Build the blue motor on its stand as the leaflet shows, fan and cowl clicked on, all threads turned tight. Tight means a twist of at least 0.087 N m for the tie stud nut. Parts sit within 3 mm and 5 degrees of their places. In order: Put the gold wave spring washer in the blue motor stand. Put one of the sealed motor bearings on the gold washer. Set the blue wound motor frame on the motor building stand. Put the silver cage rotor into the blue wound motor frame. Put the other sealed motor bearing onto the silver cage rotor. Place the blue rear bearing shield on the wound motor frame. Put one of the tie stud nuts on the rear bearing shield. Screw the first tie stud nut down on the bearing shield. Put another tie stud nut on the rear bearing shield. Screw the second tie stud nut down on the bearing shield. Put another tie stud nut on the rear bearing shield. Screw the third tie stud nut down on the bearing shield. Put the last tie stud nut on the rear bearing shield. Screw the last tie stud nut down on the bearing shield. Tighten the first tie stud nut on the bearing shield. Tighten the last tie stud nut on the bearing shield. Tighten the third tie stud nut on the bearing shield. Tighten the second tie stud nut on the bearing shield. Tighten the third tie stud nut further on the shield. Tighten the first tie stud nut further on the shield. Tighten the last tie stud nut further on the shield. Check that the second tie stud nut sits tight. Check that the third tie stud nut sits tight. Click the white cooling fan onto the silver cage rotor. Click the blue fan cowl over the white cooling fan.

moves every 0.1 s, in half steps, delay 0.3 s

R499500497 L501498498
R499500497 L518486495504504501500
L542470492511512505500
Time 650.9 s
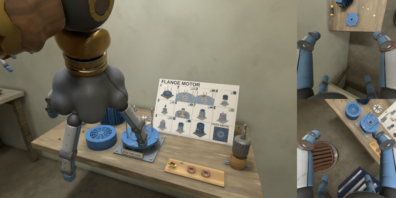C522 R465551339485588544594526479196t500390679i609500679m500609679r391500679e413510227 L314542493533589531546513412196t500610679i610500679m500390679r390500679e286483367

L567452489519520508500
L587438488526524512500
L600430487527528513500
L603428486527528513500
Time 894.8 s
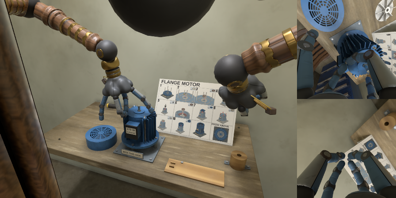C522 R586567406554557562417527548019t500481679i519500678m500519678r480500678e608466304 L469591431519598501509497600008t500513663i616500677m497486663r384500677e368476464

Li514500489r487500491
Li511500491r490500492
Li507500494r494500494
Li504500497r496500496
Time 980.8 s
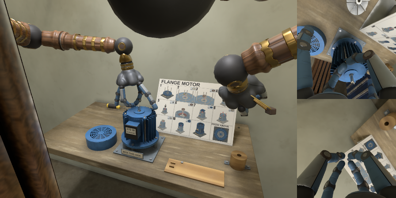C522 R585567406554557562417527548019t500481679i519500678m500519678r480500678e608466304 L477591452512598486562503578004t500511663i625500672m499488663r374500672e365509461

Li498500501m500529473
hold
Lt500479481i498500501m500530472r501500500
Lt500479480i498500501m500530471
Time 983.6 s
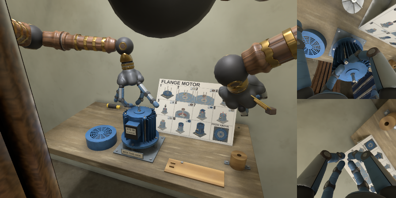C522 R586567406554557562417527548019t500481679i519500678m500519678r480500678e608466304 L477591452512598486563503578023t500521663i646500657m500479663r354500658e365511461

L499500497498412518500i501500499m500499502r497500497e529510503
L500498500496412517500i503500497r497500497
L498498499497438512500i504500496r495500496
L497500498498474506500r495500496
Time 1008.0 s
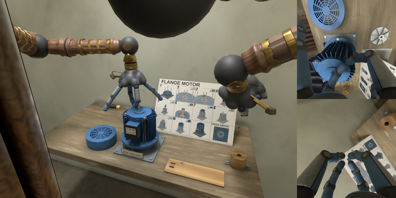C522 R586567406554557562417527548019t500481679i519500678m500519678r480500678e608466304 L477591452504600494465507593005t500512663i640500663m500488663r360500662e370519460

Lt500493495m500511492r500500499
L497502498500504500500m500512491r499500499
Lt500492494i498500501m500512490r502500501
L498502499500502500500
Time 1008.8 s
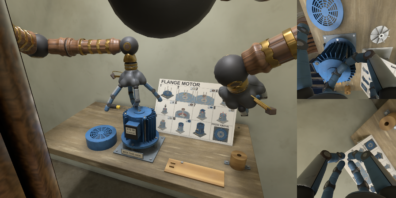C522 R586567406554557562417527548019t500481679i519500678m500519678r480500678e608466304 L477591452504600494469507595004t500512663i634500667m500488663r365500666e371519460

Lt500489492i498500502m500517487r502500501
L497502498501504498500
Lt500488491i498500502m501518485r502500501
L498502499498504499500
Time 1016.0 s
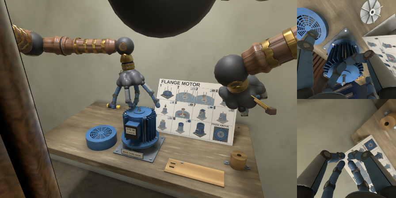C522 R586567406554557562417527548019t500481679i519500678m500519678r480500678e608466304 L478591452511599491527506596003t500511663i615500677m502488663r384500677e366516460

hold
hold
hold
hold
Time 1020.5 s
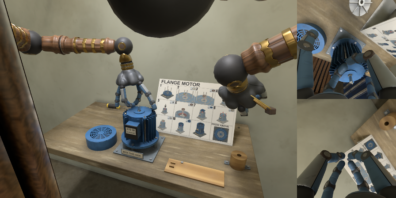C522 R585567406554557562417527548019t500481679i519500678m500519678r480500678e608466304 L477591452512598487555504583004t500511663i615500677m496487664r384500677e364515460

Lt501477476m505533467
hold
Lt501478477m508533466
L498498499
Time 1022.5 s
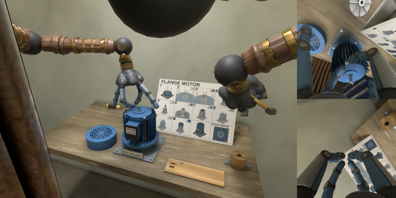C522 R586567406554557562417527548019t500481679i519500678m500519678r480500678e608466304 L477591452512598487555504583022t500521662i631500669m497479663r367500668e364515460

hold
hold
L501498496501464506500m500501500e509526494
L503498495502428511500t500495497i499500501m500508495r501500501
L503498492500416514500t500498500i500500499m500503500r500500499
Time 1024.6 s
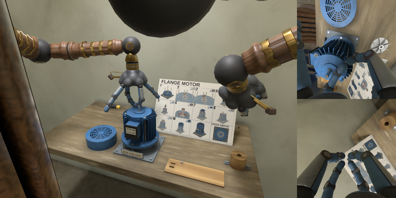C522 R586567406554557562417527548019t500481679i519500678m500519678r480500678e608466304 L477591452500600492442507581005t500513663i646500657m500488663r355500658e373524458

Lt500494497r504500504
Li495500504m500506495r505500504
Li495500504m500507495r504500503
Lt500495497i495500504m500508494
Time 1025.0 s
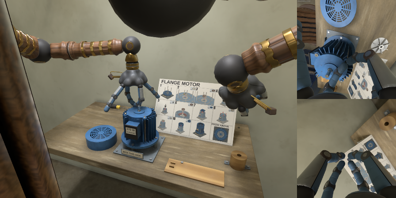C522 R586567406554557562417527548019t500481679i519500678m500519678r480500678e608466304 L478591452501600492442507581003t500513663i645500658m500490663r355500658e373524458

L497500498500502500500t500494496i496500503m500509493r503500502
L497500498500504500500m500510493r504500503
Lt500493495i497500502m500511492
L499500497501502498500
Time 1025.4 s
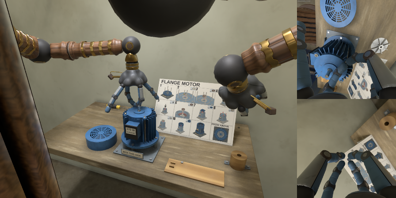C522 R586567406554557562417527548019t500481679i519500678m500519678r480500678e608466304 L477591452501600492442507581003t500512663i639500663m500489663r360500663e373524458

L499502497501504498500t500492494i498500502m501512490r502500502
hold
L498502499500504500500t500491494i498500502m501514489r502500502
hold
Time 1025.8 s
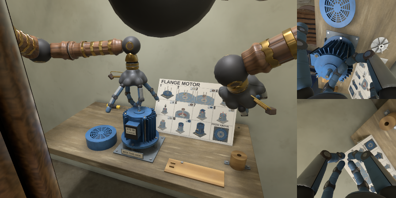C522 R586567406554557562417527548019t500481679i519500678m500519678r480500678e608466304 L477591452500600492444507582003t500512663i636500665m500489663r364500665e373524458

L497502498501504498500t500490493i498500501m501515488r501500500
Lm501516487r499500499
L498502496500502500500t500489492i499500501m500517486r500500499
L499502497500504500500i498500501r503500502
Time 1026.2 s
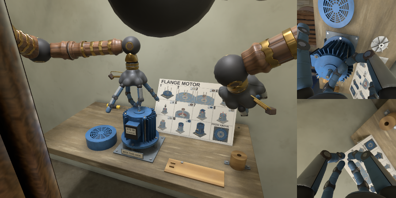C522 R586567406554557562417527548019t500481679i519500678m500519678r480500678e608466304 L477591452500600492446507584003t500512663i634500667m500489663r365500667e373523458

Lt500488491m501518485
L498502496499504497500m501519484r503500502
Lt500488490i499500501m500520483r502500501
L499504497500504500500
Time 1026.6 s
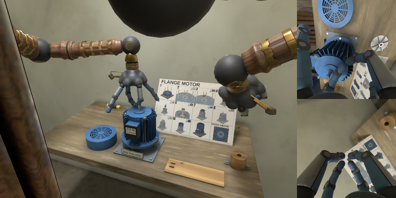C522 R586567406554557562417527548019t500481679i519500678m500519678r480500678e608466304 L477591452501600493448506585003t500512663i633500668m500489663r367500667e373523458

L499504497500504500500t500487490i498500501m500521482r502500501
Lt500486489m501522481
L498504496501504498500i498500501m501522480r502500501e501494503
Lt500485488m501523479r502500501e501494503
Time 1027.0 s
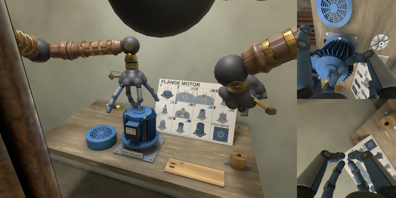C522 R586567406554557562417527548019t500481679i519500678m500519678r480500678e608466304 L477591452501600493450507586003t500512663i631500669m500489663r370500669e372523458

L498504496500504500500i498500501r502500501
L499504497498504499500i498500501m501524478r502500501
Lt500484487i498500501m501525477r502500501
L498504496501504498500
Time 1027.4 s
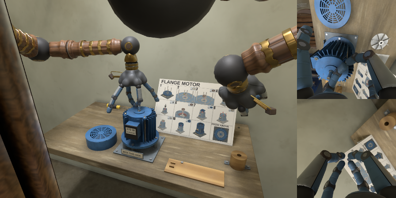C522 R586567406554557562417527548019t500481679i519500678m500519678r480500678e608466304 L477591452502600494452506587003t500511663i628500670m500489663r372500670e372522459

Lt500483486i498500501m500526475r502500502
L499504497500504500500
Lt500482485i498500501m500527474r502500502
L499504497500504500500i498500501m500528473r502500501
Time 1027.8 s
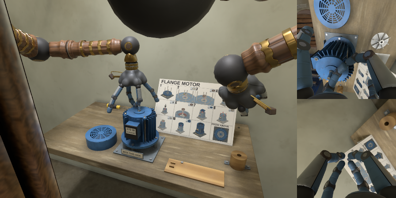C522 R586567406554557562417527548019t500481679i519500678m500519678r480500678e608466304 L477591452502600493454507588003t500511663i626500671m500489663r374500671e372522459

L498504496501504498500
L498504496501504498500t500481484i498500502m500529471r502500501
hold
L499504497498504499500t500480483i497500501m500530470r502500501
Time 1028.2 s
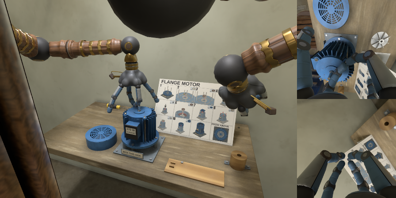C522 R586567406554557562417527548019t500481679i519500678m500519678r480500678e608466304 L477591452502600493456507590003t500511663i624500672m500489663r376500673e372522459

Lt500480482m500531468r502500501
L498504496500504500500
Lt500479482i499500501m500532467r502500501
hold
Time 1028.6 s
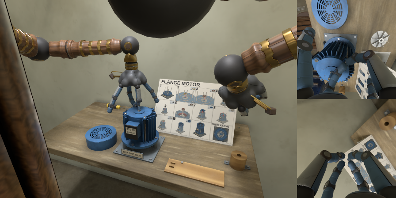C522 R586567406554557562417527548019t500481679i519500678m500519678r480500678e608466304 L477591452502600494458507591003t500511663i622500674m500489663r378500674e371522459

Lt500478480i498500501m501533465r503500501
hold
Li498500501m500534463r502500501
Lt500477479i498500501r501500501
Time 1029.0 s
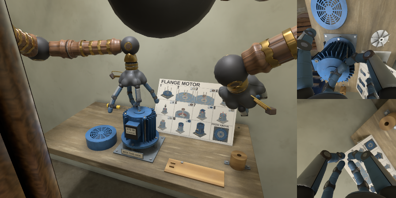C522 R586567406554557562417527548019t500481679i519500678m500519678r480500678e608466304 L477591452502600494460507591003t500511663i620500675m500489663r380500675e372522459

Lm500535462r502500501
hold
hold
hold
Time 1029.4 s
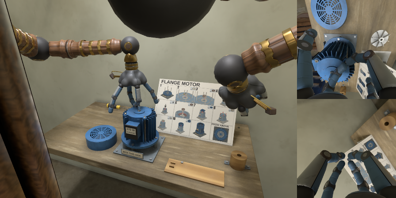C522 R586567406554557562417527548019t500481679i519500678m500519678r480500678e608466304 L477591452502600494460507591003t500511663i618500676m500489663r382500676e372522459

L498504496501512496500
L497504498502524494500
L497504498502528494500
L497504498502526494500
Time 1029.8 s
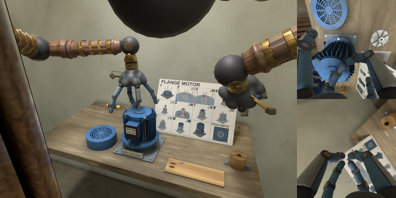C522 R586567406554557562417527548019t500481679i519500678m500519678r480500678e608466304 L477591452502600494460507591003t500511663i617500676m500489663r384500677e372522459

L498504499501518496500
hold
hold
L499504497500500500500
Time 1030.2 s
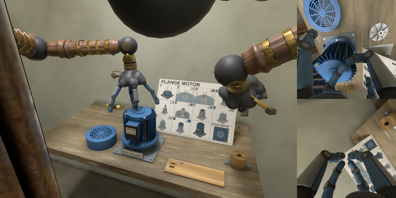C522 R586567406554557562417527548019t500481679i519500678m500519678r480500678e608466304 L477591452505600494477507597003t500511663i617500676m500489663r384500677e369521459

hold
hold
hold
hold
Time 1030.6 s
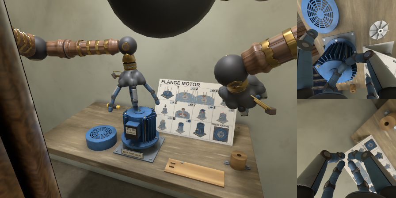C522 R586567406554557562417527548019t500481679i519500678m500519678r480500678e608466304 L477591452506600494480507598003t500511663i617500676m500489663r384500677e369521459

L497504498499512497500
L497504498501524496500
L497504498502528494500
L498504499502526494500
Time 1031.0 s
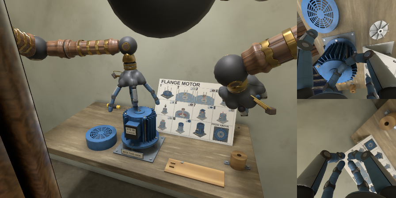C522 R586567406554557562417527548019t500481679i519500678m500519678r480500678e608466304 L477591452505600494480507598003t500511663i617500676m500489663r384500677e369521459

L498504499501516496500
hold
L498504499500502500500
hold
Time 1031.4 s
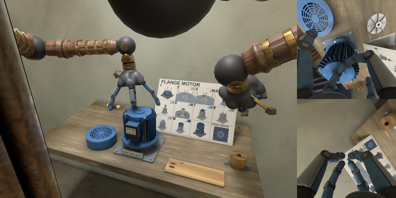C522 R586567406554557562417527548019t500481679i519500678m500519678r480500678e608466304 L477591452508599494498506600003t500511663i617500676m500489663r384500677e367521459

hold
hold
hold
Li499500501m501535461
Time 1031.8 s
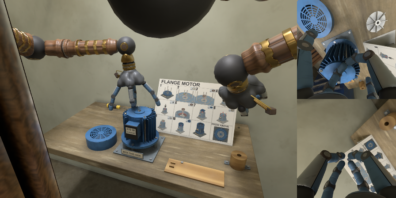C522 R586567406554557562417527548019t500481679i519500678m500519678r480500678e608466304 L477591452508599494501506600003t500511663i617500676m500489663r384500677e367520459

hold
L498504499499506497500
L498504499501518496500
L498504499501526496500e496492502
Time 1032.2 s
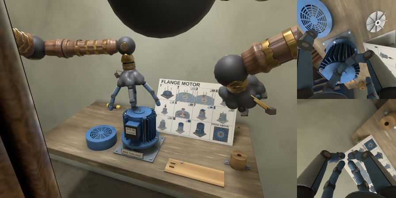C522 R586567406554557562417527548019t500481679i519500678m500519678r480500678e608466304 L477591452508599494501506600003t500511663i617500676m500489663r384500677e367520459

L498504499501528496500
L498504499501522496500
hold
hold
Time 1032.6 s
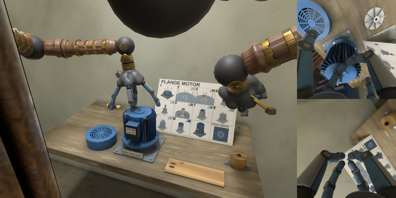C522 R585567406554557562417527548019t500481679i519500678m500519678r480500678e608466304 L477591452510599493512506599003t500511663i616500677m500489663r384500677e366520459

hold
hold
L498504499499512497500
L498504499501524496500
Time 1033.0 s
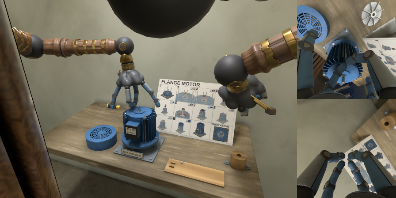C522 R586567406554557562417527548019t500481679i519500678m500519678r480500678e608466304 L477591452511599492521505598003t500511663i616500677m500489663r384500677e366519459

L498504499501528496500
L498504499499528497500
L498504499499518497500
hold
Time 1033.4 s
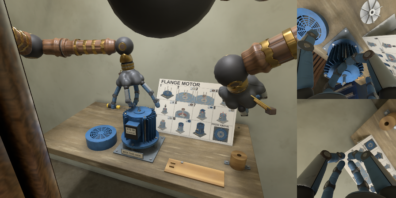C522 R586567406554557562417527548019t500481679i519500678m500519678r480500678e608466304 L477591452511599491529505595003t500511663i616500677m500489663r384500677e365519459

hold
hold
hold
hold
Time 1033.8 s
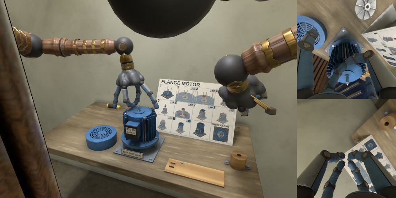C522 R586567406554557562417527548019t500481679i519500678m500519678r480500678e608466304 L477591452512599490541505591003t500511663i616500677m500489663r384500677e365518459

hold
hold
L498504499499512497500
L498504499499524497500
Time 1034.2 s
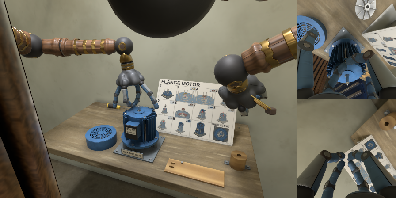C522 R586567406554557562417527548019t500481679i519500678m500519678r480500678e608466304 L477591452512599490541505591003t500511663i616500677m500489663r384500677e365519459

L498504499501528496500
L498504499499526494500
L498504499499516497500
hold
